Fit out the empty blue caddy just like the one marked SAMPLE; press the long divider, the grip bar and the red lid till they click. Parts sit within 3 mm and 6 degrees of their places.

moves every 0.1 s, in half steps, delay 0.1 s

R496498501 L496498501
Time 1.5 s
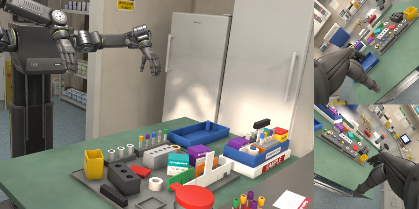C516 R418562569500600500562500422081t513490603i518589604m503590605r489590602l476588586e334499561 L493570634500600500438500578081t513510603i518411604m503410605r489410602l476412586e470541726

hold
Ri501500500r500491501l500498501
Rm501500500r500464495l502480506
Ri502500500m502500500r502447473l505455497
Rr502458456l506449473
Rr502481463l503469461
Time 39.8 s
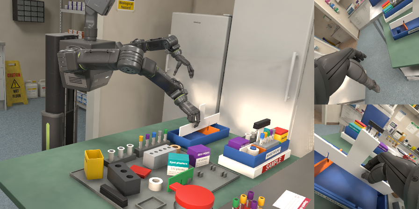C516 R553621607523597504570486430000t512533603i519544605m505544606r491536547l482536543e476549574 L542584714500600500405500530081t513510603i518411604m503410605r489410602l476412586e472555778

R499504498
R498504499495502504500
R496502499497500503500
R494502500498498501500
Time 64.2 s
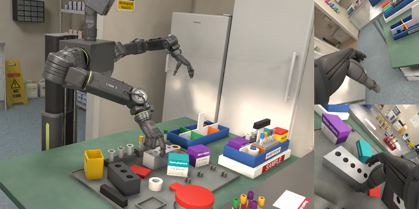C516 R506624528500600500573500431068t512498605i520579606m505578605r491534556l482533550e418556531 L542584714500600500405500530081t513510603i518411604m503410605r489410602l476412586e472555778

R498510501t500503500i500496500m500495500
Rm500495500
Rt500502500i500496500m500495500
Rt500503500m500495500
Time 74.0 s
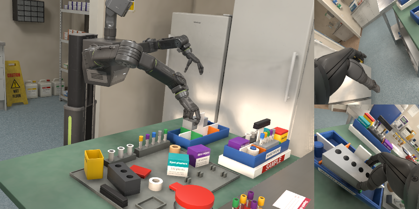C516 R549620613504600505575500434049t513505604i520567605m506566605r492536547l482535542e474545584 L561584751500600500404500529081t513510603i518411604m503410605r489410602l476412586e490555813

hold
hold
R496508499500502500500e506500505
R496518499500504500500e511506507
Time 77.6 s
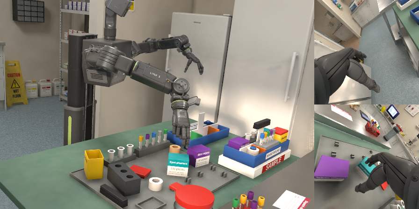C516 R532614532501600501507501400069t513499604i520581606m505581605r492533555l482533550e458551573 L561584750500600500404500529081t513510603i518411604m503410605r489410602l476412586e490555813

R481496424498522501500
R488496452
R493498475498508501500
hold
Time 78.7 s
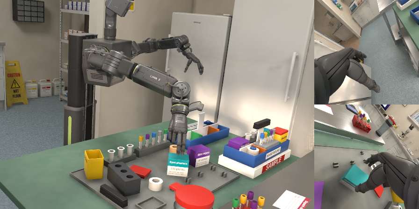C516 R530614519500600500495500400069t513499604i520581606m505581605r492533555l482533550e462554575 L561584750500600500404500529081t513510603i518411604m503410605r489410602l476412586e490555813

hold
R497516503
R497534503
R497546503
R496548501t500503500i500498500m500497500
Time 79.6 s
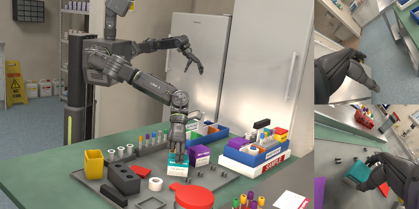C516 R529624520500600500495500400059t513504604i520576606m505575605r492533555l482533550e464559576 L561584750500600500404500529081t513510603i518411604m503410605r489410602l476412586e490555813

Rt500505500i500496500m500495500
R498500501t500505500i500496500m500495500
Rt500504500i500496500m500495500
Rt500499500i500496500m500501500
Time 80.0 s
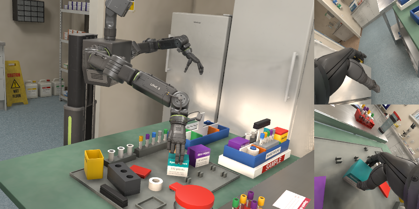C516 R529624520500600500495500400051t513508604i520572606m505571605r492533555l482533550e464559576 L561584750500600500404500529081t513510603i518411604m503410605r489410602l476412586e490555813

Ri500496500m500501500
Rt500504500i499500500m500498500
Rt500510500i499498500m500495500r500501498l501501498
Rt500512499m500495499r500500497
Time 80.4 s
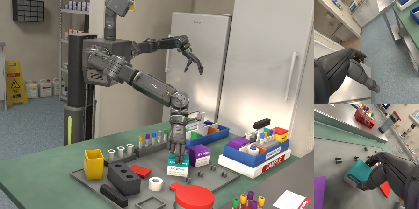C516 R529624519500600500495500400051t513507604i520571606m505570605r492533555l482533550e464559576 L561584750500600500404500529081t513510603i518411604m503410605r489410602l476412586e490555813

Ri500496500m500495499
Rm500494499r500500498l500500498
Rt500508500i500495500r500500498
Rr500500498l500500498
R499494502
R499474502t501510499m500495499r500500498l500500498
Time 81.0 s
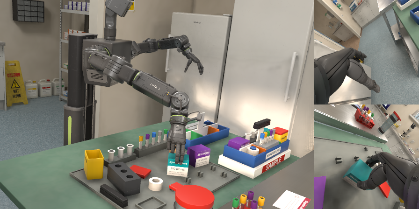C516 R529624519500600500495500400049t513509605i520570606m505570605r492534551l482533546e464559576 L561584750500600500404500529081t513510603i518411604m503410605r489410602l476412586e490555813

R499446502
R497412505500498500500
R500390515500494500500r499501499l500501498e481448493
R506388540500486500500e471440492
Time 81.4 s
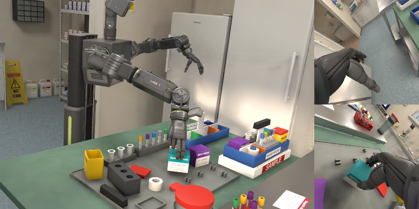C516 R530618520500600500495500400049t513509605i520570606m505570605r492534549l482533545e463556575 L561584750500600500404500529081t513510603i518411604m503410605r489410602l476412586e490555813

R515402571500476500500e464442492
R522438600500466500500r500501499l500501499e468454491
R528470621501460502500e471474492
R531498631501456502500e480482496
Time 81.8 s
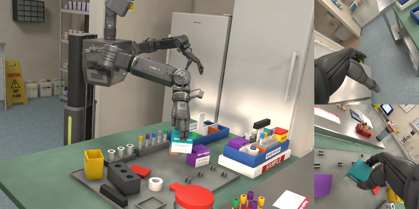C516 R532603528500600499505499400049t513509604i520570606m505570605r491535548l482535543e457548573 L561584750500600500404500529081t513510603i518411604m503410605r489410602l476412586e490555813

R532512636502454501500
R533518638502454499500
R532520641502452499500
R532522641502452499500
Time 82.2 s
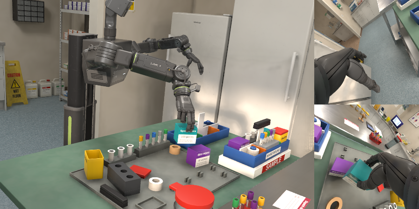C516 R537603548500600499528499404049t513509604i520570606m505570605r492535547l482535543e454545573 L561584750500600500404500529081t513510603i518411604m503410605r489410602l476412586e490555813

R533522638502452499500e522496510
R532522636502454499500e529492514
R531520631502456499500
R527518619502460501500
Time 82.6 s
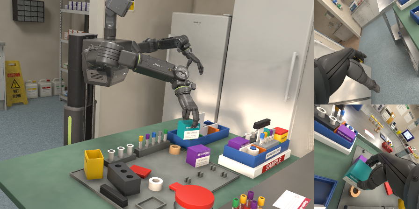C516 R542607571500600499553499415049t513509604i520570606m505570605r492535547l482535543e458544574 L561584750500600500404500529081t513510603i518411604m503410605r489410602l476412586e490555813

R523516606502464501500
R519512586502470499500
R514510569500476500500
R509506543500484500500
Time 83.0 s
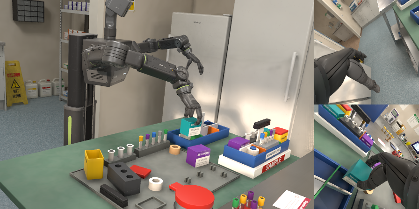C516 R546609586500600500567500426049t513509604i520570606m505570605r492535547l482535543e461545576 L561584751500600500404500529081t513510603i518411604m503410605r489410602l476412586e490555813

hold
hold
hold
hold
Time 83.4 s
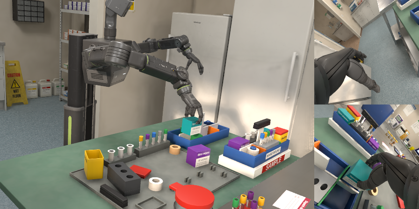C516 R547610591500600500572500430049t513509604i520570606m505570605r492535547l482535543e463545577 L561584751500600500404500529081t513510603i518411604m503410605r489410602l476412586e490555813

R498504499501500498500
R498510499
R498514499501500498500
R498516499501500498500
R496516501
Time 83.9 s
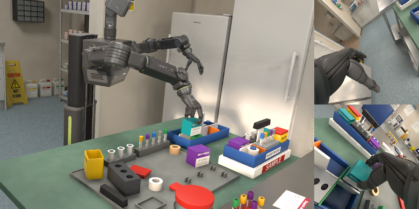C516 R547612591501600500572500430049t513509604i520570606m505570605r492535547l482535543e463546577 L561584751500600500404500529081t513510603i518411604m503410605r489410602l476412586e490555813

R497514503
R497516503
R499522502e507502504
R498532501
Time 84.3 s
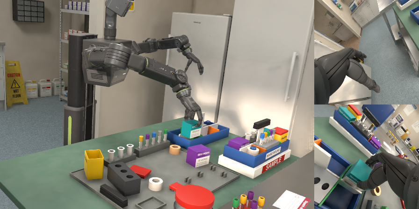C516 R547614591501600501572500430049t513509604i520570606m505570605r492535547l482535543e463547577 L561584751500600500404500529081t513510603i518411604m503410605r489410602l476412586e490555813

R498542499
R497546497
R498544499t500507500i500497500m500496500r500501499
R498532499t500502500i500499500m500499500r500501500
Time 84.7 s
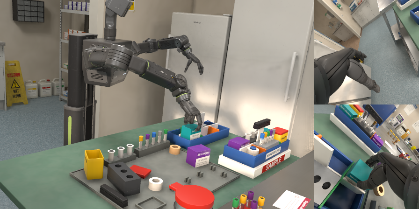C516 R547620591501600501572500430049t513509604i520570606m505570605r492535547l482535543e465549577 L561584751500600500404500529081t513510603i518411604m503410605r489410602l476412586e490556813

R498520501t500499500i500501500m500501500r500499500
Rt500499500m500501500r500499500
Rt500499500i500502500m500502500
Rt500498500i500503500m500503500
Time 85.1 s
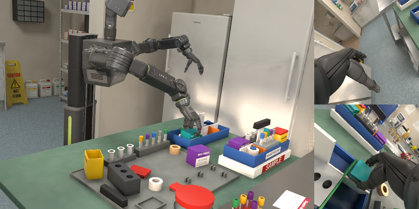C516 R547624591501600501572500430052t513507605i520571606m505571606r492535547l482535542e466551577 L561584751500600500404500529081t513510603i518411604m503410605r489410602l476412586e490556813

Rt500494500i500506500m500505500r500500501l500500501
Rm500505500r500498502l501498502
Rr500499505l500499503
Rl500499505
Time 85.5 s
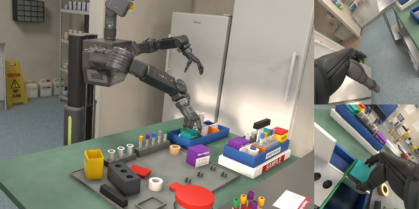C516 R547624591501600501572500430061t513502605i520577606m505576606r492534548l482535543e466551577 L561584751500600500404500529081t513510603i518411604m503410605r489410602l476412586e490556813

Rr500500503l500499504
R498494499t500497500i500503500m500503500r500500502l501499503
R497472497r500500502l501499502
R492446494500496500500
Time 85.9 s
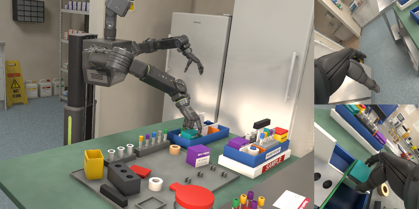C516 R547624591501600501572500430065t513500605i520578606m505578606r492533553l482533548e466551577 L561584751500600500404500529081t513510603i518411604m503410605r489410602l476412586e490556813

R479430477500484500500r500500502l500500501
R460430458500470500500e421474467
R446446439500458500500
R439466429500452500500
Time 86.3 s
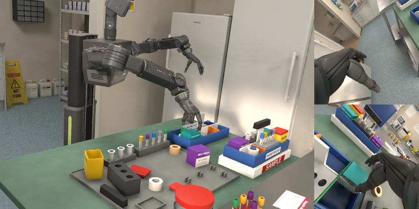C516 R545615589501600500576500435070t513498605i520580606m506580606r492533555l482533550e460548575 L561584751500600500404500529081t513510603i518411604m503410605r489410602l476412586e490556813

R436484425500448500500
R435492423500448500500e393532469
R435498423500448500500
R435498423499448498500
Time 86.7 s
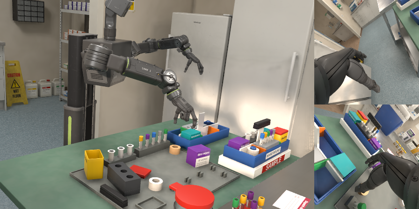C516 R536611578501600501590500457070t513498605i520580606m505580606r492533555l482533550e443549569 L561584750500600500404500529081t513510603i518411604m503410605r489410602l476412586e490556813

R435498423499448498500
R435498423499446498500
R435498423500446500500
R435498423500446500500
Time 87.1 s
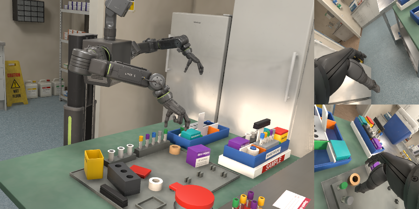C516 R525611564501600501599500486070t513498605i520580606m505580606r492533555l482533550e427555566 L561584750500600500404500529081t513510603i518411604m503410605r489410602l476412586e490555813

R436498425500448500500
R439496429499450498500
R443498434499452498500
R449498442499458498500
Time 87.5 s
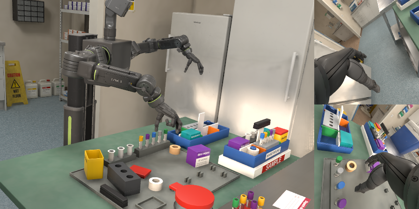C516 R517611554500600502599500510070t513498605i520580606m505580606r492533555l482533550e423557566 L561584750500600500404500529081t513510603i518411604m503410605r489410602l476412586e490555813

R458498452500464500500
R466498464500472500500
R479498477498482501500
hold
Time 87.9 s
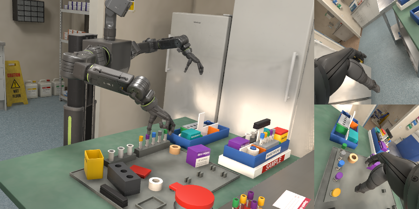C516 R510611546500600502595499530070t513498605i520580606m505580606r492533555l482533550e422558566 L561584750500600500404500529081t513510603i518411604m503410605r489410602l476412586e490555813

R494498495
R496498499500498500500
hold
hold
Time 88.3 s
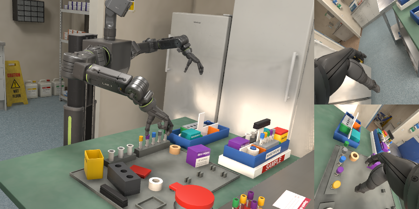C516 R509611544500600501594500534070t513498605i520580606m505580606r492533555l482533550e422558566 L561584750500600500404500529081t513510603i518411604m503410605r489410602l476412586e490555813

hold
hold
B496495500
B490485500
